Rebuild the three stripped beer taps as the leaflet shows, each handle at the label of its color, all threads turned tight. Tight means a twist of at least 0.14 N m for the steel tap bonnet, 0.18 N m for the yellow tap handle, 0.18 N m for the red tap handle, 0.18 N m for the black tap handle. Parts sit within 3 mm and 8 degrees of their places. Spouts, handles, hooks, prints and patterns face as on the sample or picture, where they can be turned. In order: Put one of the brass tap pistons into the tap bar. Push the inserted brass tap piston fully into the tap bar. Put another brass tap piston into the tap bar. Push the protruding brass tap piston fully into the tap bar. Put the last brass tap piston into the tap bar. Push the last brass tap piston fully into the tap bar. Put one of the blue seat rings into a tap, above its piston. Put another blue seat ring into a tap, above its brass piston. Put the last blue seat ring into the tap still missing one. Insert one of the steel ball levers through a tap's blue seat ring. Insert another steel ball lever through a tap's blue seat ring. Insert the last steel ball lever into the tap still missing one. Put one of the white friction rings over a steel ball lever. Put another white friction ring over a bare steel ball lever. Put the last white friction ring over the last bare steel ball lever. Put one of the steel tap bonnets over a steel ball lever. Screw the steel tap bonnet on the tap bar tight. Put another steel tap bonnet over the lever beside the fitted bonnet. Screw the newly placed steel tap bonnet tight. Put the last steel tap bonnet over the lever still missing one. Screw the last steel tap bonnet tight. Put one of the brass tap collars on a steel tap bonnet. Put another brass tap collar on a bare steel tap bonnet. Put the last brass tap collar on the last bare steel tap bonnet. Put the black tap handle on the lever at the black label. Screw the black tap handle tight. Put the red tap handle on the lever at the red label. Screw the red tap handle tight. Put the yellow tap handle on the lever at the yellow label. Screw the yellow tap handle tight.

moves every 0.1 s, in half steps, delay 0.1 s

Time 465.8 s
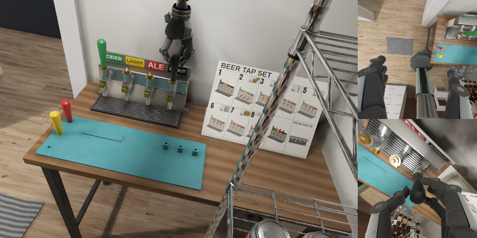C542 R509601441499600499584501554038t500474644i523519644m500530647r477517644e489513373 L357535439499600499599501483126t500576645i523426647m500426647r477426647e302454385

Rt500500501m500497500
Ri500502501m500497500r500503501
Rm500497499
Ri500501500m500498500
Ri500501500
Rm500499500
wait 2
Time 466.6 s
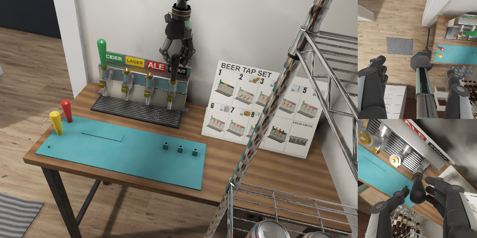C542 R509601441499600499584501554034t500474645i523525647m500525647r477525646e489513372 L357535439499600499599501483126t500576645i523426647m500426647r477426647e302454385

Rt500504500i500497500m500496500r500497500
Rt500507500i500493500m500493500r500493500
Rt500510500i500490500m500490500r500490500
Rt500506500i500496500m500499500r500496500
Rt500511495i500497498m500494497r500497498
Rt500522489i500492496m500486495r500493496
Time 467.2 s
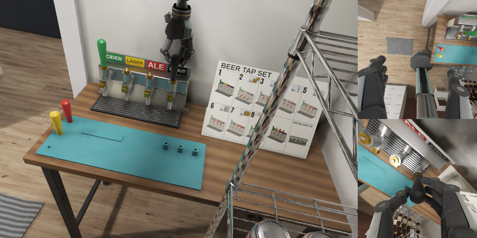C542 R509601441499600499584501554027t500479646i523517647m500523648r477517646e489513372 L357535439499600499599501483126t500576645i523426647m500426647r477426647e302454385

Rt500530483i500487494m500480492r500487494
Rt500528485r500490496
Rt500529484i500491497m500475491r500491497
Rt500527485r500495499
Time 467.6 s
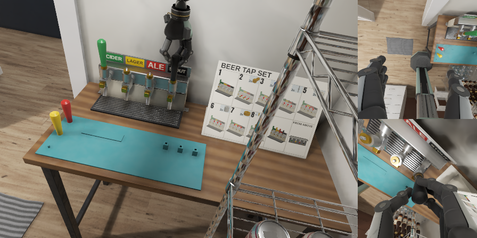C542 R508601441499600499584501554024t500483643i523507641m500524647r477507641e489513372 L356535439499600499599501483126t500576645i523426647m500426647r477426647e302454385

Rt500528485m500472491
Ri500499500r500499500
Rm500472490
hold
R501494498501496498500
R501494498500490500500
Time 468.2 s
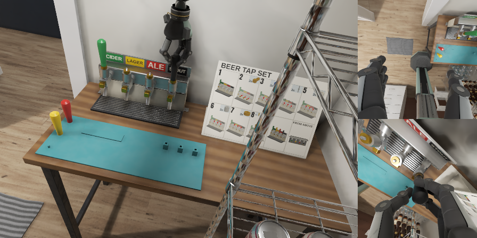C542 R508601441500600499584501554023t500484643i523502640m500525647r477503641e490513372 L356535439499600499599501483126t500576645i523426647m500426647r477426647e302454385

R503494499502484501500
R503494499502482501500
R503494499500480500500
R503494499500480500500
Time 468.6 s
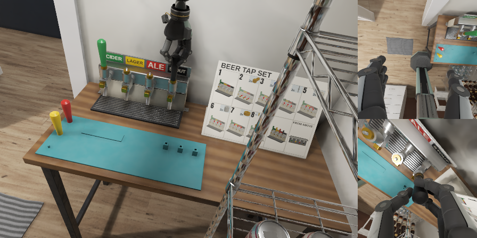C542 R508601441500600500578500562023t500484643i523502640m500525647r477503641e490513371 L356535439499600499599501483126t500576645i523426647m500426647r477426647e302454385

R503494499500486500500e492494509
R503496499500492500500
hold
hold
